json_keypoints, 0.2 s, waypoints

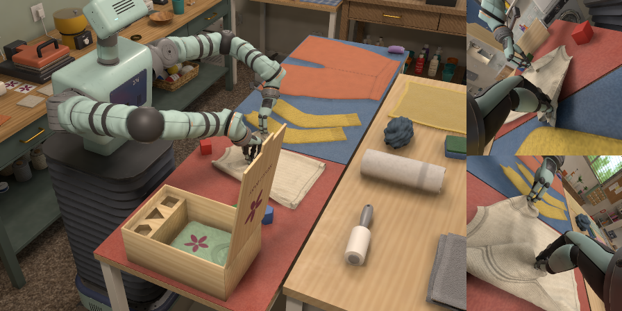R 504 77 58, -2 -3 -100, 41 91 -4, 0, tips 12 32 105, 17 41 105, 3 40 106. L 453 280 39, 3 -10 -99, -25 96 -10, 0, tips 12 -35 106, 18 -43 106, 3 -41 106. Base. Camera 1076 -1083 1004, -39 71 -58, 89 46 -3
{"right": {"points": [505.7, 81.2, 178.3, 499.8, 68.2, 58.8, 508.0, 86.5, 58.1], "thumb": [11.8, 32.1, 105.1], "index": [17.1, 41.3, 105.2], "middle": [2.6, 39.8, 106.0]}, "left": {"points": [449.2, 291.8, 158.2, 450.1, 289.5, 37.8, 455.1, 270.2, 39.9], "thumb": [11.5, -35.5, 105.5], "index": [18.1, -42.9, 105.7], "middle": [3.2, -41.1, 105.8]}, "base": [0.0, 0.0, 0.000]}

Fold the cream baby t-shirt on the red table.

{"right": {"points": [506.1, 82.1, 181.8, 500.1, 69.2, 62.2, 508.4, 87.4, 61.5], "thumb": [14.9, 54.1, 96.2], "index": [16.2, 28.1, 99.2], "middle": [4.0, 31.8, 101.9]}, "left": {"points": [449.2, 291.8, 158.2, 450.1, 289.7, 37.8, 455.2, 270.1, 39.9], "thumb": [14.8, -59.7, 96.1], "index": [15.9, -26.6, 97.9], "middle": [4.1, -33.4, 101.6]}, "base": [-0.1, 0.2, 0.001]}
